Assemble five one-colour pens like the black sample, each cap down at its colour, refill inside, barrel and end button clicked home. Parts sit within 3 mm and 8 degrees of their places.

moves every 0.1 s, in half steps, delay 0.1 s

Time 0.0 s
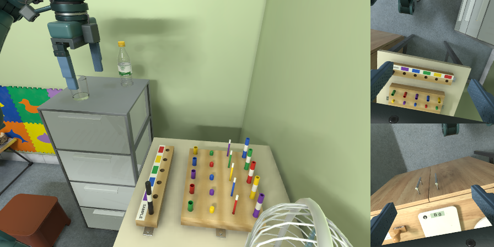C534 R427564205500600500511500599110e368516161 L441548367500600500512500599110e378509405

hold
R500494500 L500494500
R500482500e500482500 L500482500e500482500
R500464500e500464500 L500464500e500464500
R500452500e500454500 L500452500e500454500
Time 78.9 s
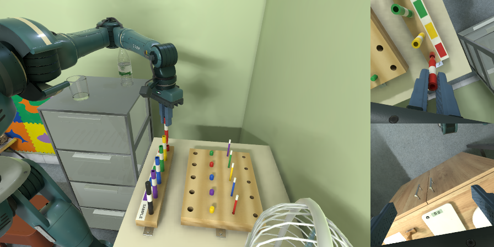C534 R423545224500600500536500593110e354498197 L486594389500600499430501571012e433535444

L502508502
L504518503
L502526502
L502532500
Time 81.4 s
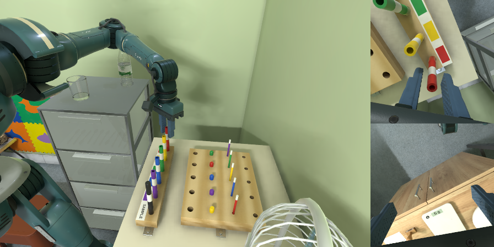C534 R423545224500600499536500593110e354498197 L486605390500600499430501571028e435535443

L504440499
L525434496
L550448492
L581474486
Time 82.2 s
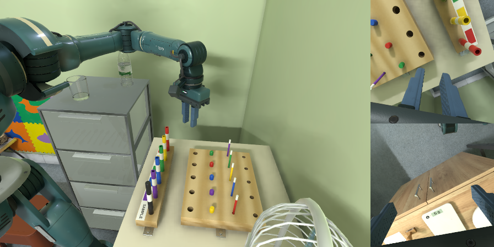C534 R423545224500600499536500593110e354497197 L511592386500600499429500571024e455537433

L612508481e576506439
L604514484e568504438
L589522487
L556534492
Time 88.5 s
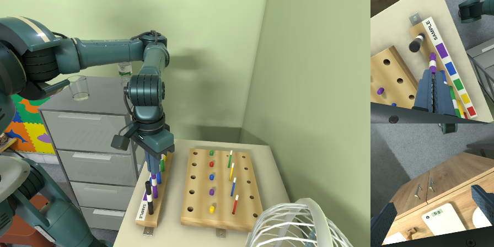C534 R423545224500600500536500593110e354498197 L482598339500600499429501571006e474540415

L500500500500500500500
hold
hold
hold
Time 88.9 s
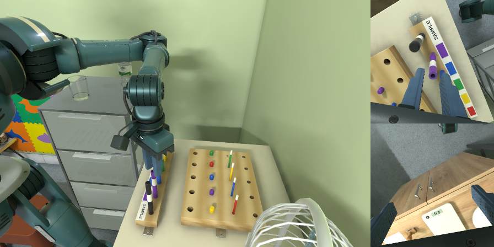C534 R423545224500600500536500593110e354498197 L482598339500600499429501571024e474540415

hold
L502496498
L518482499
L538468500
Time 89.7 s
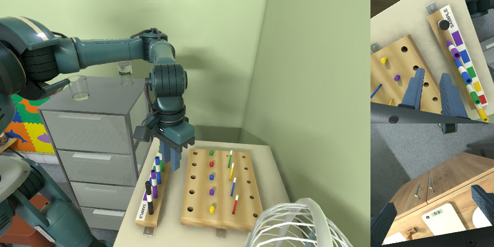C534 R423545224500600499536500593110e354498197 L499592340500600499429501571024e477538411

L615506502500500500500
L613508501e525494455
L607516500e524500451
L597522501e522508451
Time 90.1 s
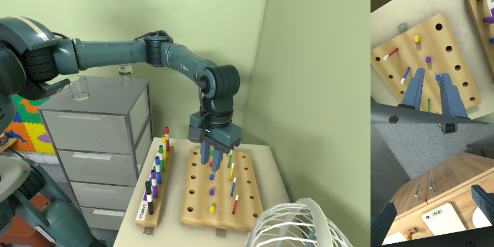C534 R423545224500600499536500593110e354498197 L520593340499600499429500571024e481538405

L562534502e516514462
L530538501e504514484
L510524500
hold
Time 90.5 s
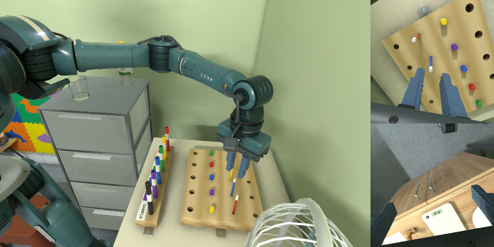C534 R423545224500600500536500593110e354497197 L534600340500600499429500571024e484541397

hold
L500502500
L500504500
L500518500
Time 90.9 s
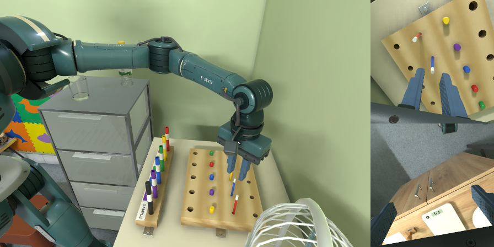C534 R423545224500600500536500593110e354497197 L534601340500600499429501571024e484541397

L500530500500500500490
L500530500
L500520500
L500510500
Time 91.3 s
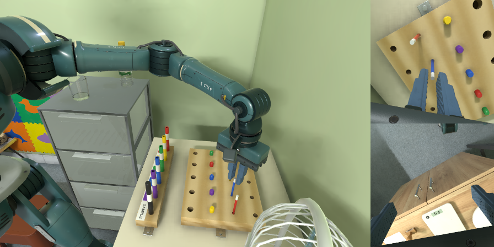C534 R423545224500600500536500593110e354497197 L534606340500600499429501571014e484543396

hold
hold
L500500500500500500486
hold
hold
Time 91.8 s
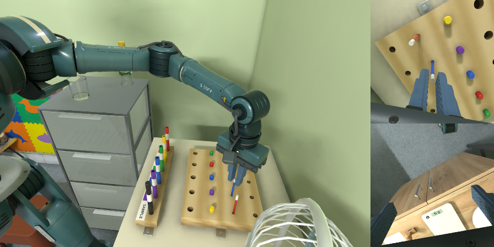C534 R423545224500600500536500593110e354497197 L534607340500600499429501571005e484543396

hold
hold
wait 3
L500470500
L498440500
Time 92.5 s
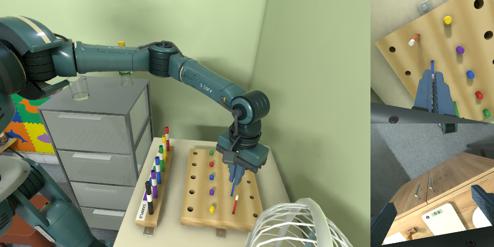C534 R423545224500600500536500593110e354497197 L534605340500600499429501571004e484543396

L483418503
L464416509
L441424515
L420436518
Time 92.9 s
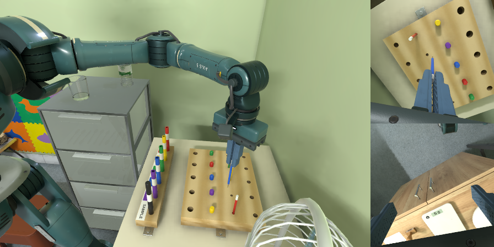C534 R423545224500600500536500593110e354497197 L527588342501600499429501571004e482536402

L410446520
L406452522
L404456521
L404454522
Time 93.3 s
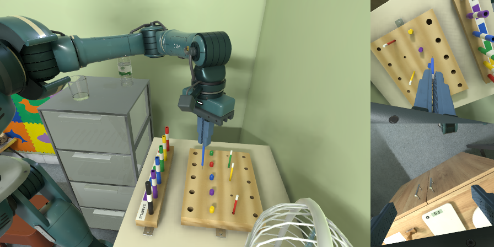C534 R423545224500600500536500593110e354497197 L508577346501600499429501571004e475533414

L404456522e467484541
L406460522e468484538
L414474519e471488532
L429490515
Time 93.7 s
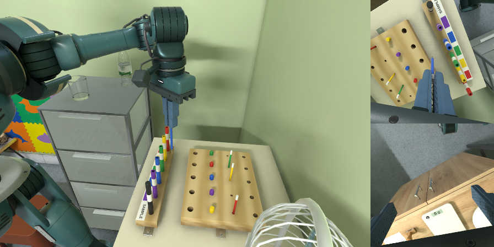C534 R423545224500600500536500593110e354498197 L488568351501600499429501571004e468530422

L456512509
L481526503
L496522499
hold
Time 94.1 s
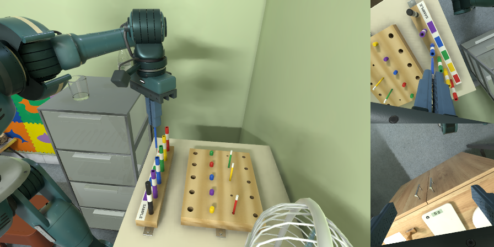C534 R423545224500600500536500593110e354498197 L483572352500600499429501571004e466532424

hold
hold
L500510500
L502520500
L500526500
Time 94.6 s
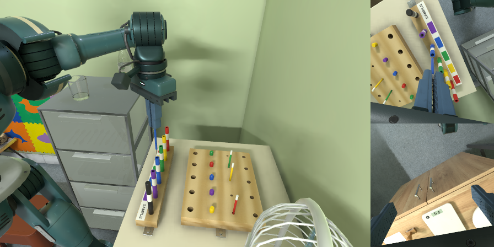C534 R423545224500600500536500593110e354498197 L483573352500600499429501571004e466532425

L500528500
L500542500
L500558500
L500572500
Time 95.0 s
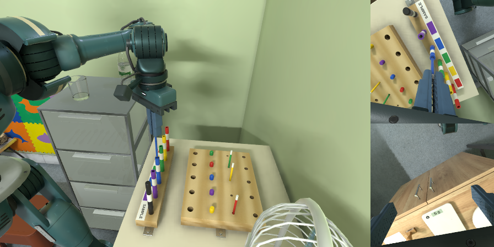C534 R423545224500600500536500593110e354498197 L483581352500600499429501571004e465535425

L500576500
L500562500
L500542500
L500522500
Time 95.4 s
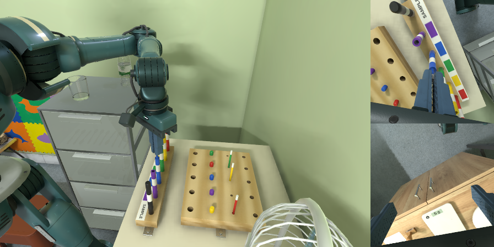C534 R423545224500600500536500593110e354498197 L483595352500600499429500571004e465539426

L500512500
hold
hold
hold
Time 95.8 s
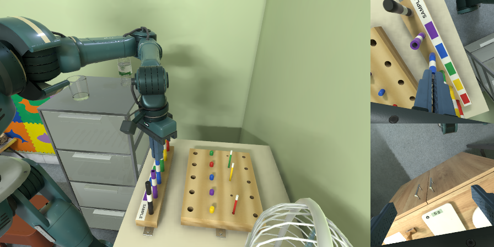C534 R423545224500600500536500593110e354498197 L483597352500600499429501571004e465539426

L500500500500500500520
hold
hold
hold
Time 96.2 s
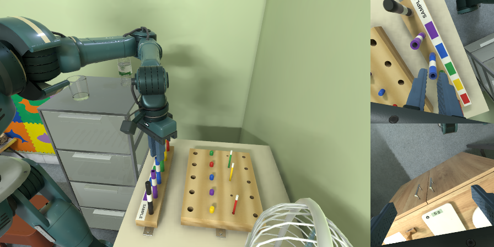C534 R423545224500600500536500593110e354498197 L483597352500600499429501571024e465539426

hold
hold
hold
hold
L514482504
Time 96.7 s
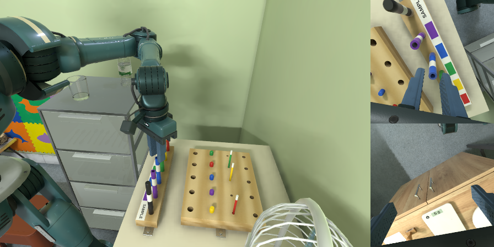C534 R423545224500600500536500593110e354498197 L483597352500600499429501571024e465539426

L531468509
L558470517
L583484523
L597494527e512494490
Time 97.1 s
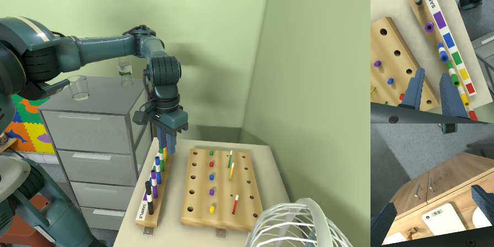C534 R423545224500600500536500593110e354498197 L494592355500600499429501571024e465538425

L599500527e514494486
L599504529e519496481
L599504529
L601504528
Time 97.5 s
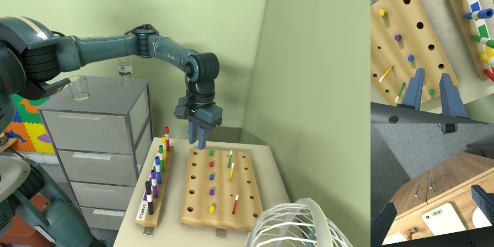C534 R423545224500600500536500593110e354498197 L515593361500600499429500571024e469537421

L599508527
L589518526
L576526522
L548532514
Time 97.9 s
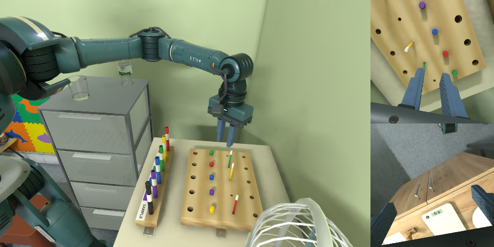C534 R423545224500600500536500593110e354498197 L534596367500600499429500571024e475539414

L523534506
L506522501
hold
hold
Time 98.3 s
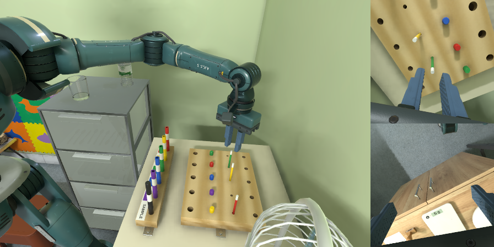C534 R423545224500600500536500593110e354498197 L537600368500600499430501571024e476540412

L500500500
L500504500
L500516500
L500530500500500500490
L502530500
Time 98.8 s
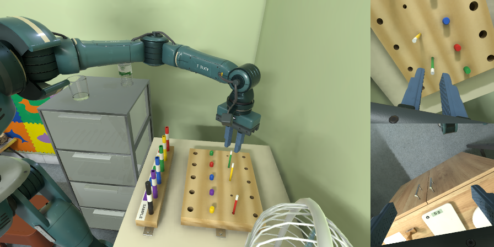C534 R423545224500600500536500593110e354498197 L537603368500600499429501571024e476541412

L502522500
L500510500
hold
hold
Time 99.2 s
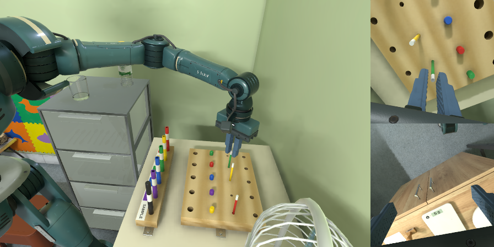C534 R423545224500600500536500593110e354498197 L537607368500600499429501571014e476542412

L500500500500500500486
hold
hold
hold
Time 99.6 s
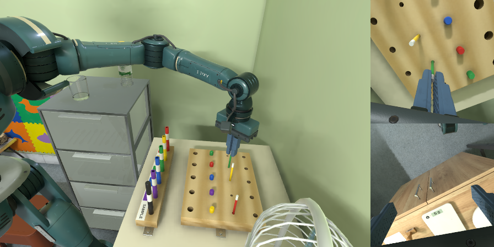C534 R423545224500600500536500593110e354498197 L537607368500600499429501571005e476542412

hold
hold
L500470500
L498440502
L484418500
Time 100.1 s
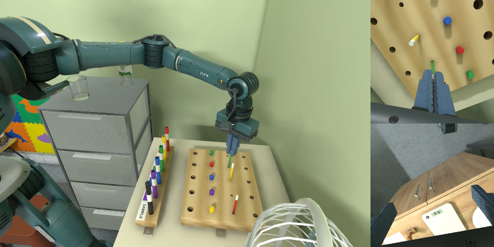C534 R423545224500600500536500593110e354498197 L537602368500600499430501571005e476540413

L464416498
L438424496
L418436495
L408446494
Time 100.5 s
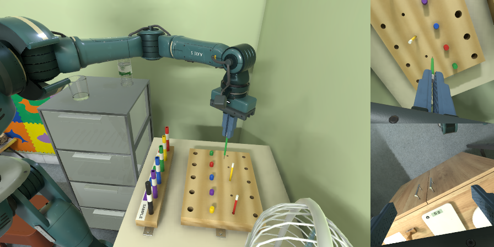C534 R423545224500600500536500593110e354498197 L527586367501600499429501571004e471536420

L404452493e461484541
L402456493e462482537
L400456495
L400456495
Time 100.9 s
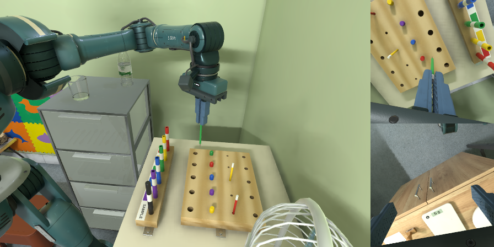C534 R423545224500600500536500593110e354498197 L507575366501600499429501571004e463533428

L402460493
L412474492
L428490495
L456512495
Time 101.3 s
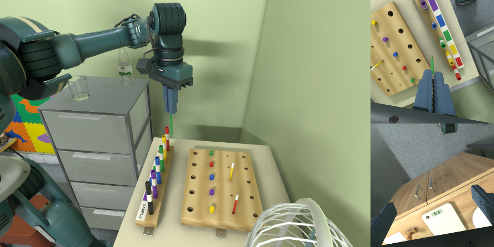C534 R423545224500600500536500593110e354498197 L488568365501600499430501571004e457532432

L480526497
L494522499
hold
hold
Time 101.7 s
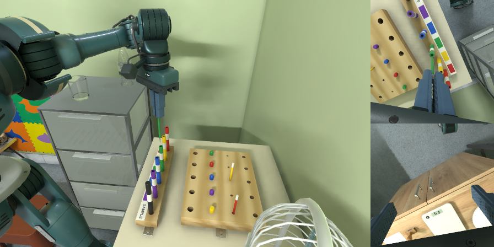C534 R423545224500600500536500593110e354498197 L483572364500600499429501571004e456533433

hold
L502510500
L504520501
L502526500
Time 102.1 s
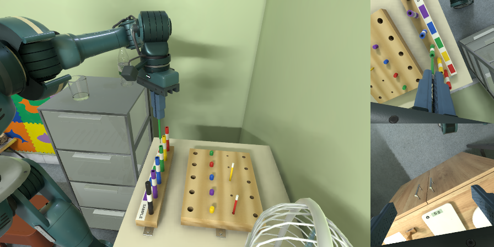C534 R423545224500600500536500593110e354498197 L484574364500600499429501571004e456534433

L500528500
L500542498
L500558498
L500572500
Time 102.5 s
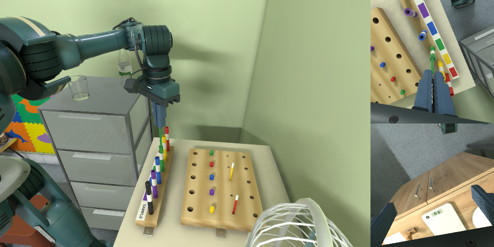C534 R422545224500600500536500593110e354497197 L484580364501600499429502571005e455535434

L498596502
L502584502
L498546498
L498522498
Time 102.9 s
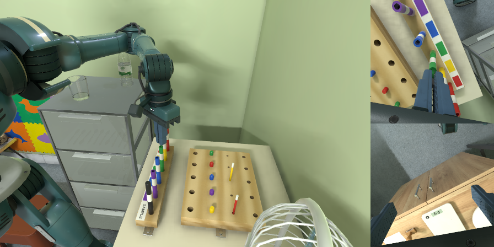C534 R423545224500600500536500593110e354498197 L484596364500600500429500571004e455538434

L500512498
hold
hold
L498500498
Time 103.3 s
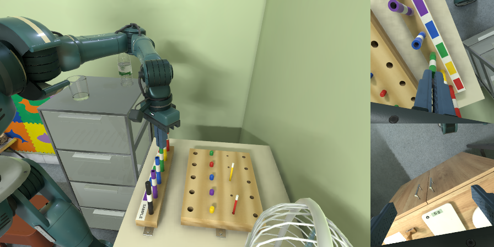C534 R423545224500600500536500593110e354498197 L484597364500600500429500571004e455538434

hold
L498500498498500500520
hold
L500500498
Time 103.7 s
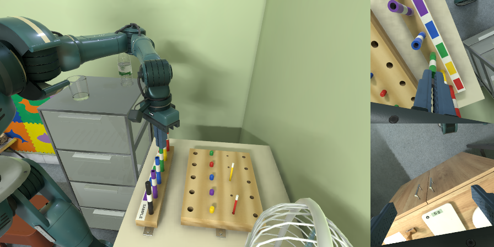C534 R423545224500600500536500593110e354498197 L484597364501600500430501571014e455538434

hold
hold
hold
hold
